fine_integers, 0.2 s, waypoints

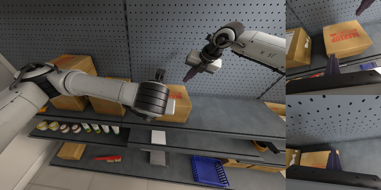R 632 -196 1084, 43 13 -90, -22 -94 -24, 0. L 452 -18 1036, 61 -7 -79, -11 -99 0, 0. Base. Head 5 41. Camera 154 7 1372, 75 6 -66, 8 -100 0
63224,-19592,108418,-28549,4025,-6138,0,45168,-1793,103568,29298,-1683,10108,0,0,0,0,804,7191

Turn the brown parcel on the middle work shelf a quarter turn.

64182,-19123,108429,-28845,1641,-6446,0,45188,-1801,102979,29297,-1692,10112,46,-1,-2,0,793,7178
